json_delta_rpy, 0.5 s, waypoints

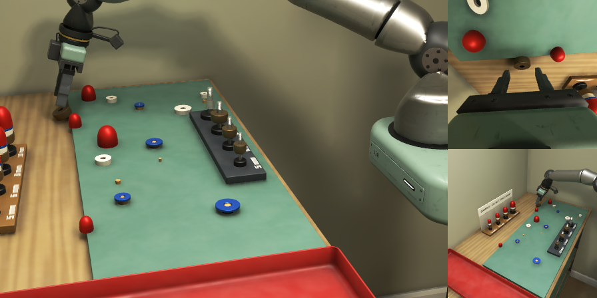R 735 -321 914, 31 1 -95, -2 100 0, 54. Camera 738 1160 1435, -22 -89 -41, -97 24 -1

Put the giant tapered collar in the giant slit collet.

{"arm": {"position": {"x": 1.7, "y": 0.5, "z": -28.8}, "rotation": {"roll": 0.0, "pitch": -0.1, "yaw": -1.4}}}
